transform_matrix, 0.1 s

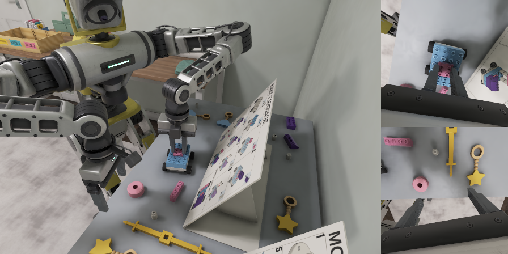R 358 -210 112, 0 0 -100, 57 -82 0, 98. L 337 32 70, 1 -1 -100, 82 58 0, 25. Base. Camera 744 -332 574, -55 57 -61, 72 70 0
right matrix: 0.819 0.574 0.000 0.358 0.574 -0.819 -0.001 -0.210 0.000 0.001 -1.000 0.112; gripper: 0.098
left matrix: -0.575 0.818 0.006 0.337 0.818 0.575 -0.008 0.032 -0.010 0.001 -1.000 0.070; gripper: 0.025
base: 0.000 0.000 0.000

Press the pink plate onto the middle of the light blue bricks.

right matrix: 0.819 0.573 0.001 0.358 0.573 -0.819 0.000 -0.210 0.001 0.000 -1.000 0.112
left matrix: -0.576 0.818 -0.002 0.336 0.818 0.576 -0.001 0.033 0.000 -0.002 -1.000 0.062; gripper: 0.000
